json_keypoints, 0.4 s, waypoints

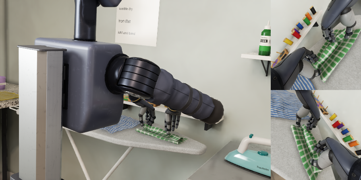R 612 24 924, 0 0 -100, 78 63 0, 32, tips 15 23 124, 21 70 125, 4 70 125, -12 71 121, -27 73 109. L 617 163 922, 0 0 -100, -94 34 0, 31, tips 15 -24 125, 21 -70 125, 4 -70 125, -13 -70 122, -28 -72 109. Base. Camera -639 -814 1403, 75 63 -19, 66 -75 7
{"right": {"points": [611.9, 24.2, 1044.2, 591.7, 7.7, 924.2, 632.1, 40.1, 924.1], "thumb": [15.0, 23.5, 124.4], "index": [20.9, 70.0, 125.2], "middle": [4.1, 70.4, 125.2], "ring": [-12.4, 70.8, 121.3], "little": [-27.4, 72.6, 109.3]}, "left": {"points": [617.1, 163.5, 1042.4, 593.4, 171.6, 922.3, 641.2, 154.5, 922.5], "thumb": [15.2, -24.1, 124.5], "index": [20.8, -69.8, 125.4], "middle": [4.0, -69.8, 125.3], "ring": [-12.5, -70.4, 121.6], "little": [-27.6, -72.4, 109.4]}, "base": [0.0, 0.0, 0.000]}

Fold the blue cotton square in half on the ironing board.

{"right": {"points": [616.2, 25.1, 1046.6, 591.3, 5.1, 926.6, 641.0, 44.2, 926.5], "thumb": [15.0, 17.2, 124.4], "index": [20.9, 76.4, 125.2], "middle": [4.1, 76.4, 125.2], "ring": [-12.4, 77.1, 121.4], "little": [-27.5, 79.7, 109.3]}, "left": {"points": [621.5, 164.5, 1044.9, 591.8, 174.6, 924.8, 651.5, 153.3, 925.0], "thumb": [15.1, -16.8, 124.5], "index": [20.8, -77.0, 125.4], "middle": [4.0, -77.3, 125.3], "ring": [-12.6, -77.8, 121.6], "little": [-27.7, -79.7, 109.4]}}
